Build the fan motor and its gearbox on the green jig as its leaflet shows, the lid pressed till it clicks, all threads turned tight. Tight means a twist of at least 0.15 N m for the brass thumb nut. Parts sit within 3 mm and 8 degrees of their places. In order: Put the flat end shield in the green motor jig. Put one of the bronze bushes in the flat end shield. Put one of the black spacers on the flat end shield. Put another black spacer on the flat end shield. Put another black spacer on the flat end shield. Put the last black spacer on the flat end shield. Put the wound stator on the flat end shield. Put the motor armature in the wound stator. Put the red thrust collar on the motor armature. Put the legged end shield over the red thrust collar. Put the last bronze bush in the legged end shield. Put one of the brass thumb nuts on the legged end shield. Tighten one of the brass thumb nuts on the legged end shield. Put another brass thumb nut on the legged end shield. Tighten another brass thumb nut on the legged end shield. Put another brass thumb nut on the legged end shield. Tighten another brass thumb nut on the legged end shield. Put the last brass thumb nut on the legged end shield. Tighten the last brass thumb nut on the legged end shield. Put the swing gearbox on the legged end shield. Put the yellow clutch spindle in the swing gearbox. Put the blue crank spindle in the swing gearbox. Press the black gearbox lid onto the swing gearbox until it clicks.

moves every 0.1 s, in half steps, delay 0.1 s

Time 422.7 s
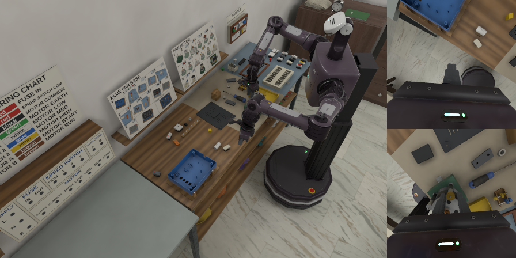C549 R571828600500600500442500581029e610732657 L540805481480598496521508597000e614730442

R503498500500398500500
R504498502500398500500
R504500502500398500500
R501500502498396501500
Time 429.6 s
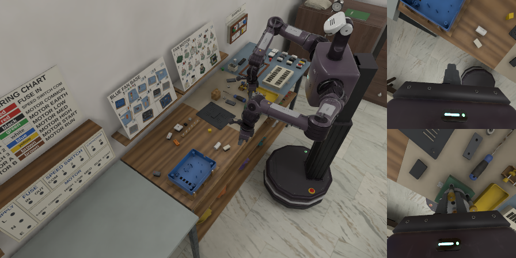C549 R571828599499600500518500598019e610737658 L540805481480598496521508597000e614731442

Re498512501
hold
hold
R502498503500500500500
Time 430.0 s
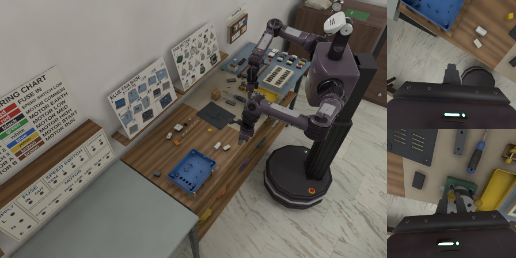C549 R571828599499600500531501595019e610738659 L540805481480598496521508597000e614730442

hold
hold
hold
R503498500
hold
hold
hold
R504498502500500500510
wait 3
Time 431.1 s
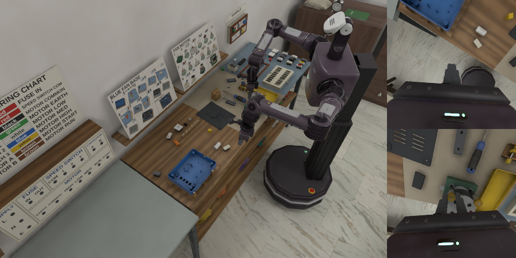C549 R571828599499600500531500595019e610738658 L540805481480598496521508597000e614730442

hold
R501500502
R501500502500496500500
R502500503502460499500e496474488
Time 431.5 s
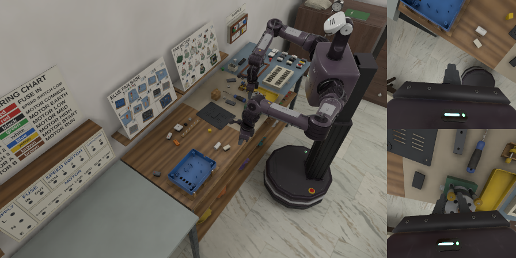C549 R571828599499600500531500595029e610738658 L540805481480598496521508597000e614730442

R505502507500416500500e499464488
R505500507500394500500e500472490
R503500505500390500500e498478487
R501498502500392500500
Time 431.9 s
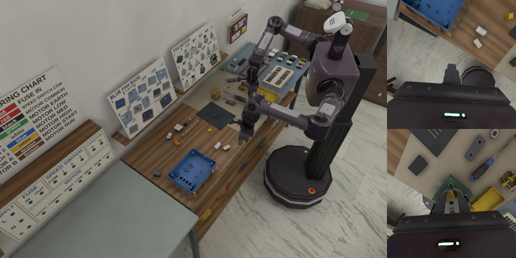C549 R571829600500600500469500595029e610731656 L540805481480598496521508597000e614731442

R501498502500392500500
R501500502500390500500
R504500502500390500500
R503498500498390501500
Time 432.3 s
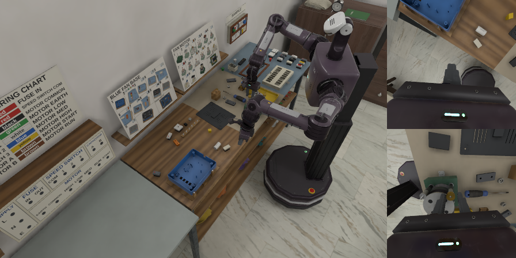C549 R571829600501600500409500542029e610727655 L540805481480598496521508597000e614731442

R502498503498390501500
R504498502501390502500e498476484
R503498500501390502500
R503498500500390500500e499476481
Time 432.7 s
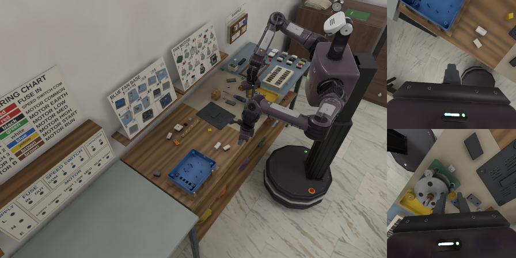C549 R571829600500600500404500470029e610724653 L540805481480598496521508597000e614730442

R501500502500392500500
R501498502500392500500e498502497
R502498503500390500500
R502500503500390500500e498504501
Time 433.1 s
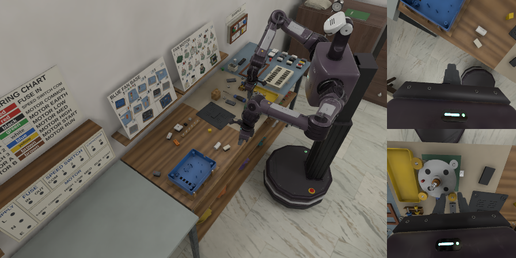C549 R571829599500600501458501409029e610720651 L540805481480598496521508597000e614731442

R503500500500390500500
R504500502500390500500e498504501
R501498502500392500500
R502498503500392500500e498508504
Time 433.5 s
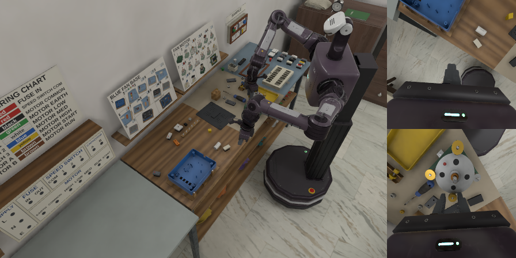C549 R571829600500600501548501412029e610720650 L540805481480598496521508597000e614731442

R501498502500390500500
R504500502500390500500e499502498
R503498500500390500500e499502498
R504500502500390500500e497504500
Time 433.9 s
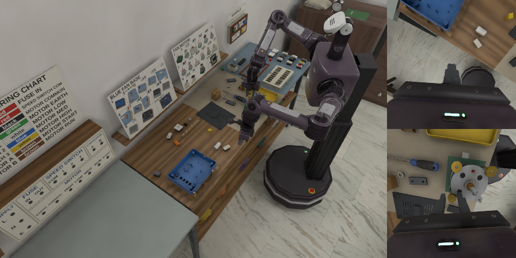C549 R571829600500600501594501466029e610720651 L540805481480598496521508597000e614731442

R501498502500390500500e499498498
R501500502500390500500
R503500500500392500500
R503498500500404500500
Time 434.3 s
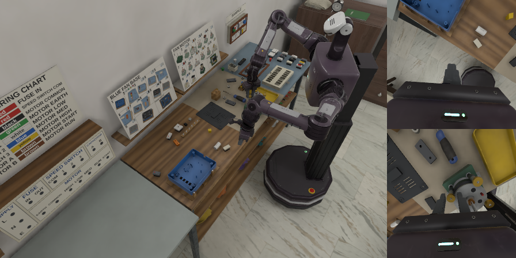C549 R571829600499600501583500556029e610718649 L540805481480598496521508597000e614731442

R504498502500416500500
R503498500500428500500e503454456
R502498503500458500500e504454453
R501496502500486500500
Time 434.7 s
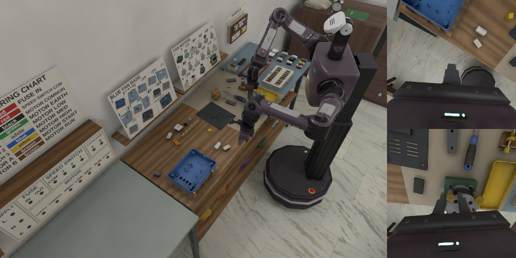C549 R571829599500600500541500591029e611712645 L540805481480598496521508597000e614730442

hold
R502500503
hold
R502500503500500500471
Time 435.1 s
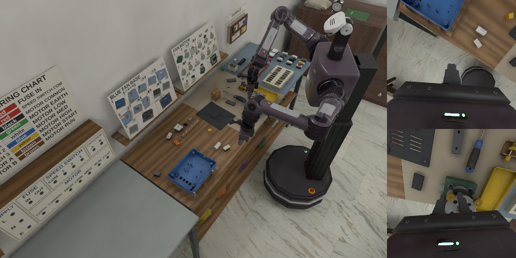C549 R571829600500600500535500594029e611710642 L540805481480598496521508597000e614730442

R503498500
hold
hold
hold
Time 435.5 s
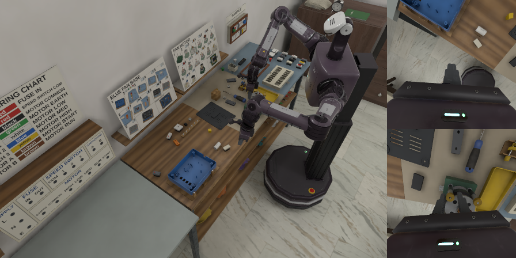C549 R571829599500600500535500594023e611710642 L540805481480598496521508597000e614730442

hold
R505500507500502500500
R505500507500530500500
R505500507502574499500
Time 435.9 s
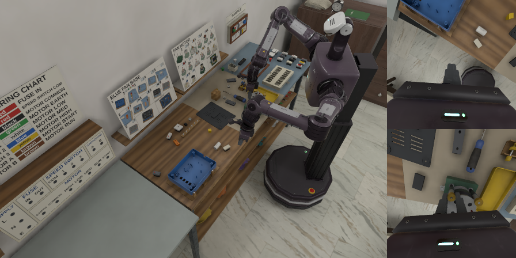C549 R571829599499600500538501593019e611710643 L540805481480598496521508597000e614730442

R505500507502602499500e490548534
R505500507500610500500e489566547
R505500507500612500500e492554533
R505500507500612500500
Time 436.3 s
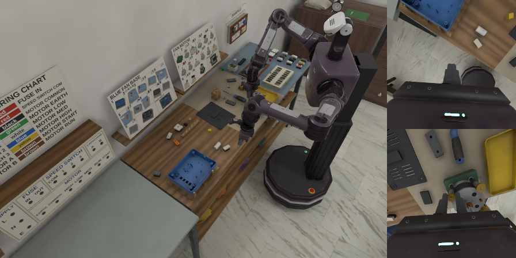C549 R571829599499600500585500552019e610718650 L540805481480598496521508597000e614730442

R503500508500610500500
R503500508500610500500
R503500508500612500500
R503500508500612500500
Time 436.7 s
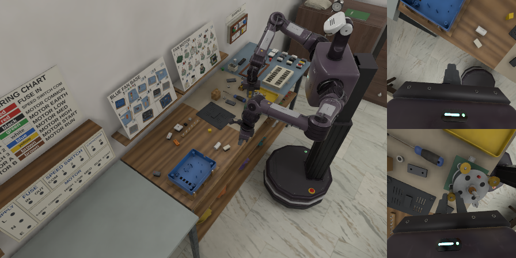C549 R571829599499600500593501462019e610727655 L540805481480598496521508597000e614730442

R503500508500612500500e498512504
R503500508500610500500e497508500
R503500508502612499500e496516501
R503502508502612499500e495524503
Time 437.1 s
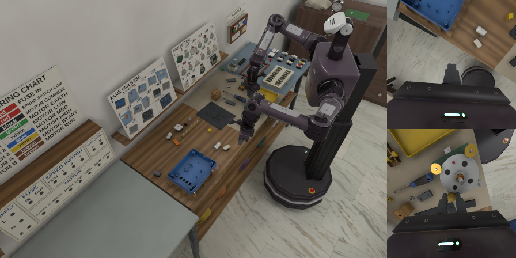C549 R571829599499600500544500410019e610729656 L540805481480598496521508597000e614730442

R503502508500612500500e497526507
R503502508500610500500e498508501
R503502508502610499500e497500495
R503502508502612499500e497502495
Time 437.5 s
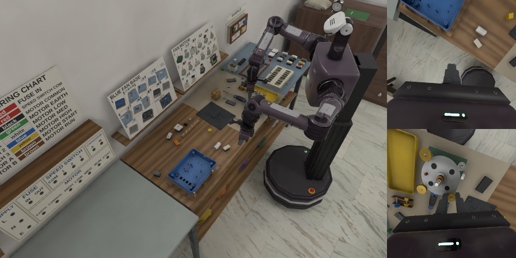C549 R571829599499600500454500411019e610732657 L540805481480598496521508597000e614730442

R503502508502612499500e497508500
R503502508502612499500e497498495
R503502508500612500500e499498498
R503502508502610499500e497508500
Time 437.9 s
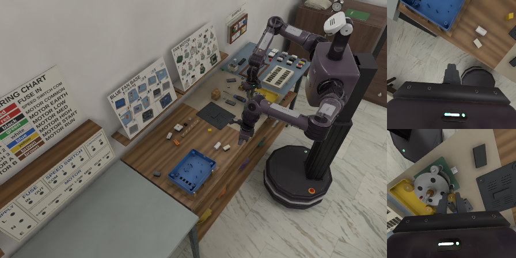C549 R571829599500600500403500475019e610732657 L540805481480598496521508597000e614730442

R503502508502610499500e497500495
R503502508500612500500e498500497
R503502508500612500500e498502497
R503502508502612499500e497500495
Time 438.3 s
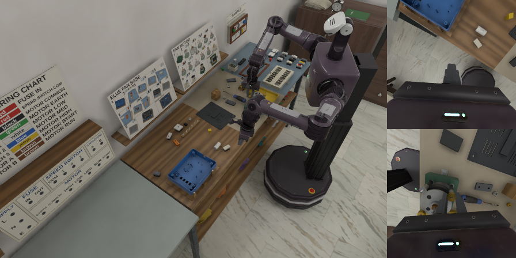C549 R571829599499600500416500555019e610733657 L540805481480598496521508597000e614730442

R503502508502610499500e497508500
R503502508500610500500e499518506
R503502508500612500500e498520504
R503502508499612498500e499522506
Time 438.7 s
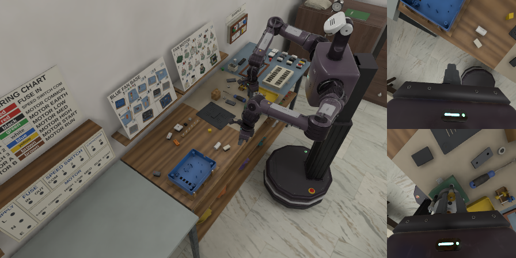C549 R571829599499600500473500596019e610734658 L540805481480598496521508597000e614730442

R505502507500582500500e498516501
R505502507502538499500
hold
hold
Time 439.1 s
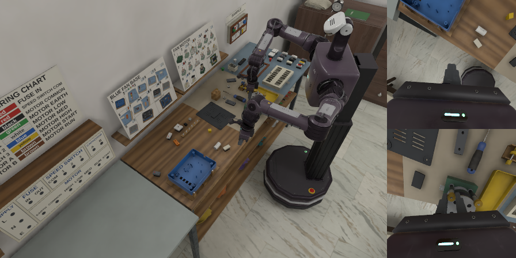C549 R571829599500600500531500595019e610737658 L540805481480598496521508597000e614731442

R502498503500500500500
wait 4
R503498500
hold
hold
hold
R503498500500500500510
hold
hold
hold
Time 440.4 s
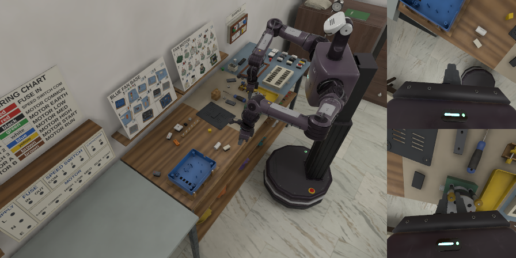C549 R571829599500600500531500595019e610737658 L540805481480598496521508597000e614731442

hold
R502500503
R502500503500486500500
R505502507500446500500e498472487
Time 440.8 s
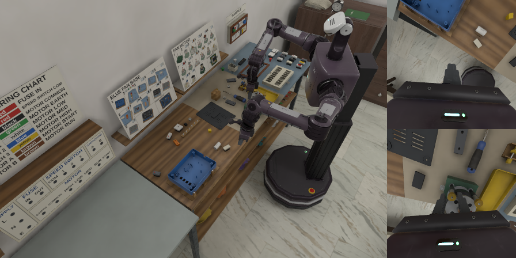C549 R571829599500600500529500596029e610737658 L540805481480598496521508597000e614731442

R505502507500408500500e500460486
R503498505501392502500e500470490
R502498503500390500500
R502498503500390500500
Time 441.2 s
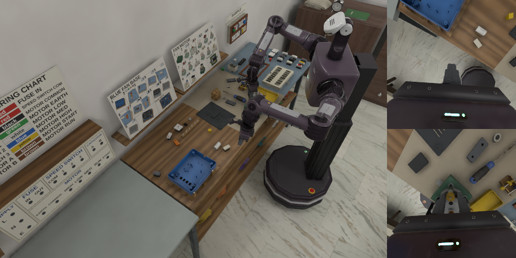C549 R571829600500600500463500593029e610730656 L540805481480598496521508597000e614731442

R501500502500392500500
R501500502500392500500
R503498500500390500500
R504498502501390502500e500476486
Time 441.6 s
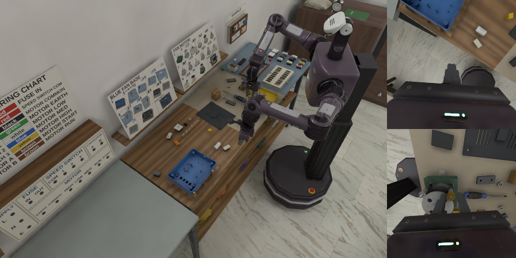C549 R571829600500600500406500535029e610727654 L540805481480598496521508597000e614731442

R503498500500390500500
R501498502500390500500
R501498502498390501500
R504500502500392500500
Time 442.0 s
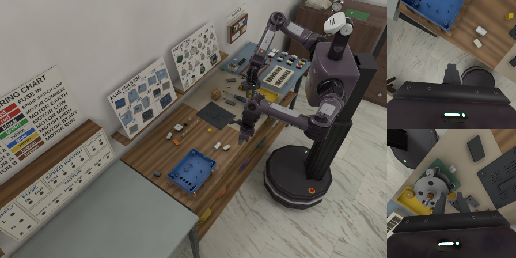C549 R571829600500600501407500463029e610723652 L540805481480598496521508597000e614731442

R502500503500392500500e498496494
R501498502500390500500
R502498503500390500500e498506501
R503498500500390500500
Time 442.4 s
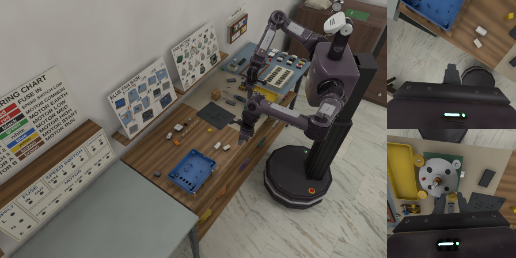C549 R571829600500600501474501403029e610721651 L540805481480598496521508597000e614731442

R502500503500390500500e497508502
R501498502498390501500
R503500500498392501500e499502498
R503498500500390500500
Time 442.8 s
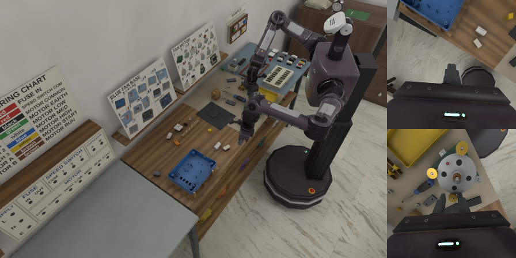C549 R571829600500600500554500416029e610721651 L540805481480598496521508597000e614731442

R504500502500390500500e497506500
R501498502500390500500
R502500503500392500500e497506500
R501498502500392500500
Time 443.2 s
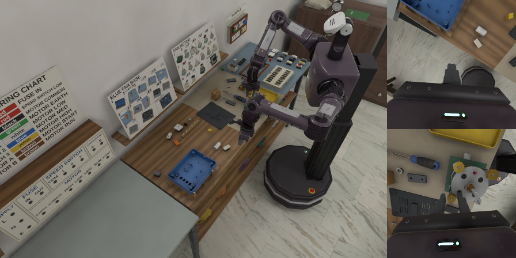C549 R571829600500600500596500473029e610720651 L540805481480598496521508597000e614731442

R504498502500392500500e498506501
R503498500500390500500
R502500503500398500500
R501498502500420500500
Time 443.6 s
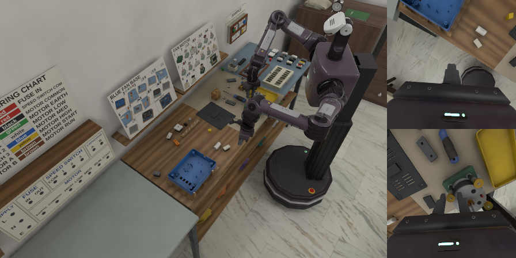C549 R571829600500600500579500561029e610719650 L540805481480598496521508597000e614731442

R503498500500440500500
R503500500500450500500
R503500500498452501500e503454456
R502498503498468501500e506444447
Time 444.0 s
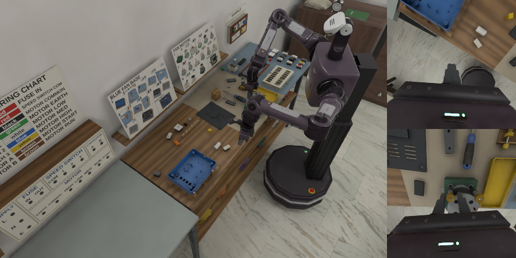C549 R571829599500600500544500590029e611713645 L540805481480598496521508597000e614731442

R502496503500488500500
hold
hold
hold
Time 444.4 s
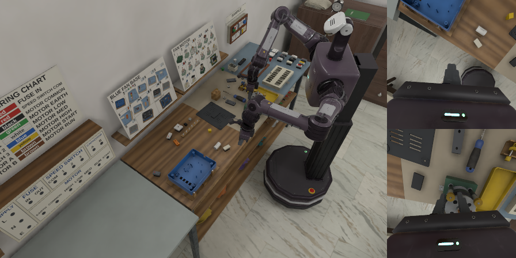C549 R571829599500600500534500594029e611709642 L540805481480598496521508597000e614731442

hold
R503498500500500500471
hold
hold
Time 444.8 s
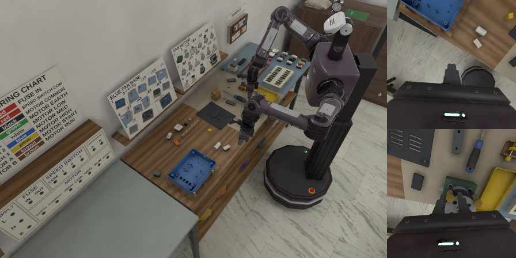C549 R571829600500600500534500594029e611709642 L540805481480598496521508597000e614731442

hold
hold
hold
hold
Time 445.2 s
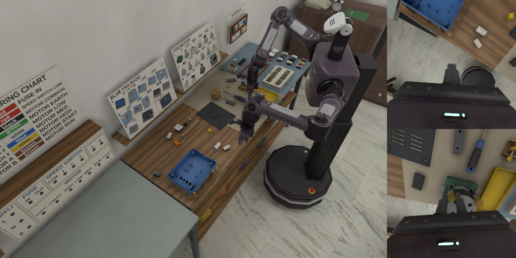C549 R571829599500600500534500594019e611709642 L540805481480598496521508597000e614731442

hold
R505500507501546502500
R505500507500592500500e492534527
R505500507500610500500e490558544
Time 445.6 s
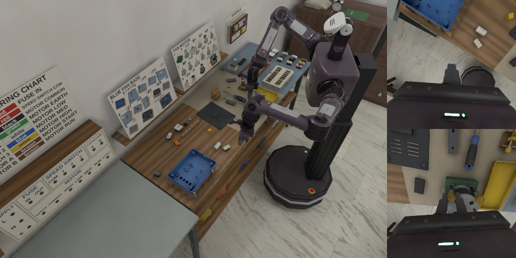C549 R571829599499600500563500578019e611712645 L540805481480598496521508597000e614731442

R505500507500606500500e490560541
R503500508500580500500e493542525
R503500508500552500500e495520506
R503500508502540499500e496510501
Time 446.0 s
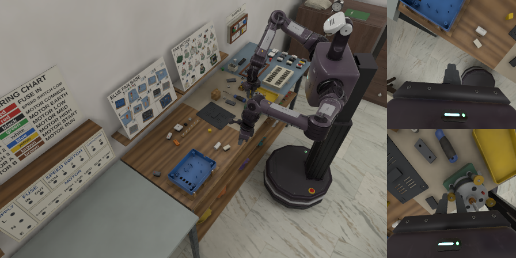C549 R571829599499600500596501529019e610721651 L540805481480598496521508597000e614731442

R503500508502538499500
R503500508500538500500
R502500503500496500500
hold
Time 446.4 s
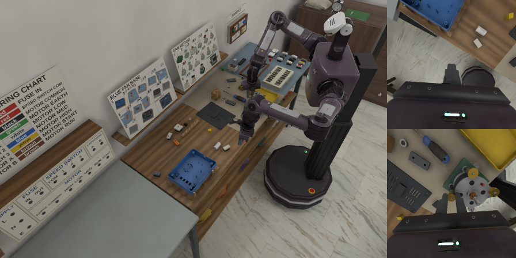C549 R571829599499600500599501513019e610722652 L540805481480598496521508597000e614731442

hold
hold
hold
R502500503500542500500
R502500503500586500500
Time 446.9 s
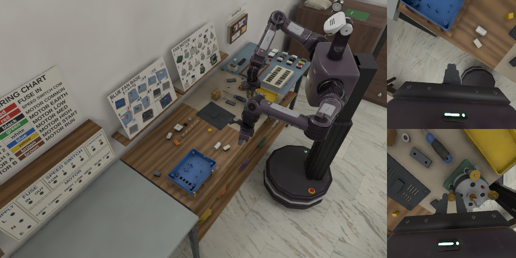C549 R571829599500600500600500505019e610723652 L540805481480598496521508597000e614731442

R502500503500604500500
R502500503500606500500e495520503
R502500503500606500500
R502500503500604500500
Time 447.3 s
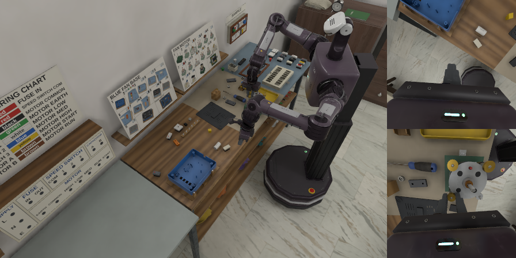C549 R571829599500600500574500433019e610727655 L540805481480598496521508597000e614731442

R502500503500604500500
R502500503499606498500
R502500503499606498500e497520502
R501498502500606500500
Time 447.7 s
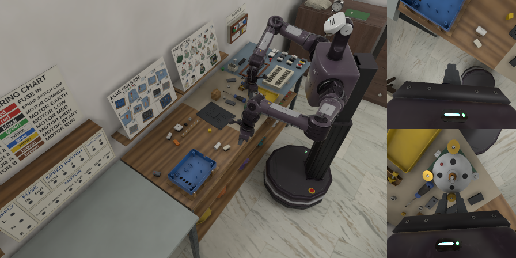C549 R571829599500600500505500400021e610733657 L540805481480598496521508597000e614731442

R501498502501606502500e498498497
R502500503500604500500
R504500502500604500500e498502497
R504500502500604500500e499496498
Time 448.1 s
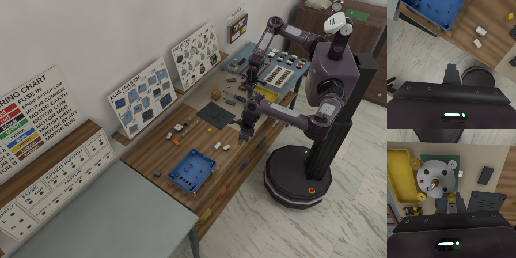C549 R571829599500600500432500426021e610733657 L540805481480598496521508597000e614731442

R504498502500604500500
R504498502499606498500e498500497
R504498502499606498500e498494494
R504498502500604500500
